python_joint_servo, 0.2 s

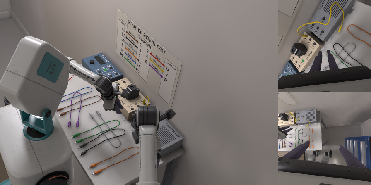R joints 134 54 -88 106 -58 103 -112, 385 -217 404, 22 16 -96, -13 -97 -20, 128. L joints 92 47 -90 114 67 -86 27, 519 211 144, 42 9 -90, -58 -74 -34, 22. Torso joints 392. Base. Camera -58 -731 1309, 43 59 -68, 85 -51 10
right.servo_j([2.337, 0.949, -1.527, 1.849, -1.020, 1.794, -1.953])
right.gripper.move(0.128)
left.servo_j([1.599, 0.825, -1.568, 1.992, 1.161, -1.503, 0.465])
left.gripper.move(0.022)
torso.move(0.392)
base.move(0.000, 0.000, 0.000)

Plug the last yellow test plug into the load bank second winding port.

right.servo_j([2.332, 0.957, -1.529, 1.863, -1.024, 1.785, -1.950])
left.servo_j([1.589, 0.586, -1.640, 1.929, 1.141, -1.651, 0.570])
torso.move(0.396)
